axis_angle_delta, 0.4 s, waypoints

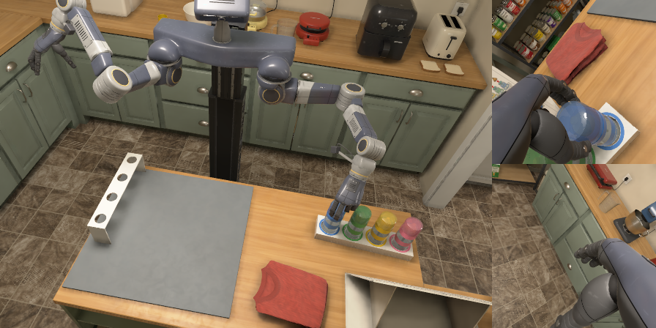R 256 -544 406, 0 0 -100, 58 -82 0, 96, tips 15 -12 123, 21 106 124, 4 106 125, -13 107 122, -28 104 102. L 446 509 152, -2 1 -100, -94 35 2, 50, tips 14 -13 124, 24 -79 125, 6 -79 125, -10 -43 56, -22 -42 51. Base. Camera 1207 254 1113, -68 -7 -73, -17 98 7

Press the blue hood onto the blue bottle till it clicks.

right position: 0.0 0.0 0.0
left position: 0.2 -0.1 -0.2; rotation: -0.56 -0.83 0.01 1.0; gripper: 3.5; thumb: 0.1 -2.2 -0.4; index: -0.1 1.1 -0.1; middle: 0.1 1.0 -0.2; ring: 0.0 0.0 0.0; little: 0.1 0.1 0.1
base: 0.0 0.0 0.0
